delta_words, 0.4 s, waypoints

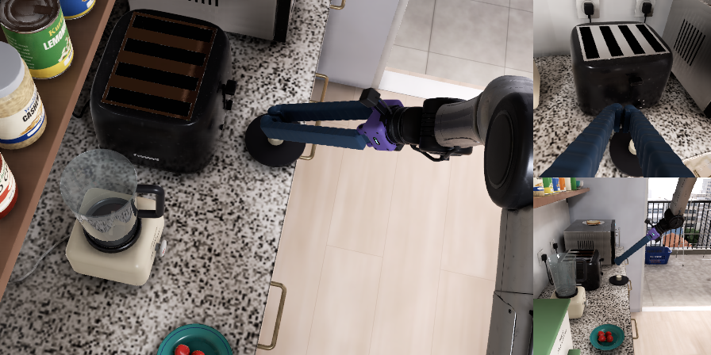R 97 1297 770, -61 68 40, 55 0 84, 0. Camera 1478, 5 89 44, 100 -6 0

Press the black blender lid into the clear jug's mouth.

R right 7 down 4 away 2 cw 1
